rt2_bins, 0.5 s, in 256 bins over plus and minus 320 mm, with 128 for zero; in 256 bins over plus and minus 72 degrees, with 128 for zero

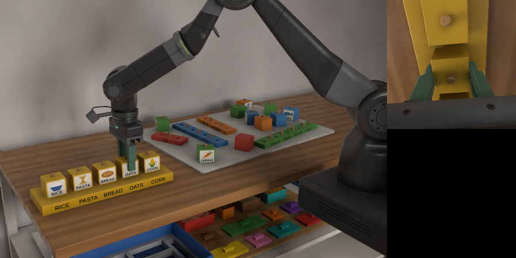R 493 443 60, 0 0 -100, 100 0 0, 43. Base. Camera -518 902 541, 79 -52 -33, -55 -83 1

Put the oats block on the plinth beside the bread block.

0 128 128 127 127 128 128 178 128 128 128
